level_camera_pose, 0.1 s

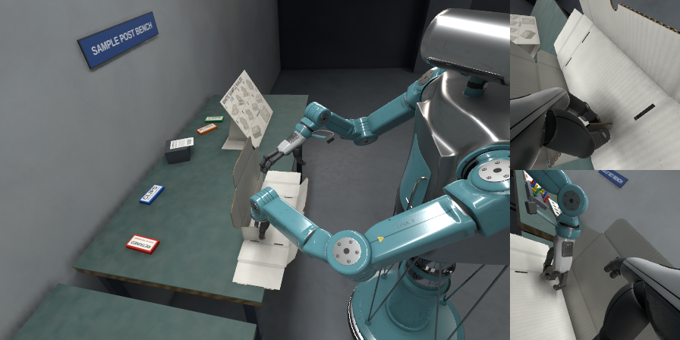R 39 627 800, -23 97 -10, -86 -25 -45, 96, tips 15 -37 106, 21 130 107, 4 130 108. L -67 775 631, -28 93 -24, -2 -26 -97, 19, tips 25 -48 120, 22 -61 124, 4 -103 125. Base. Camera 1604, -6 61 79, 99 10 0
R510657450477597490414475455096t500500500i500500500m500500500 L483694408472593476498474403019t500500500i500500500m500500500 B500500500

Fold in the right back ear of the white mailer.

R507647447468594491410467473096t500501500 L483697406474592471499469405004t502477486i498518492m500497501
